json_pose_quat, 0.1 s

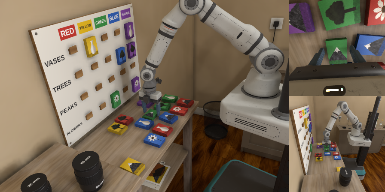R 500 277 785, 0 0 -100, -98 -18 0, 72. Camera -200 1028 1436, 62 -63 -47, -74 -66 -9
{"arm": {"position": [0.500, 0.277, 0.785], "rotation": [0.001, 0.768, -0.641, -0.001], "gripper": 0.072}}

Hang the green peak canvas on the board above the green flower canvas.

{"arm": {"position": [0.499, 0.277, 0.777], "rotation": [0.000, 0.768, -0.640, 0.000], "gripper": 0.054}}
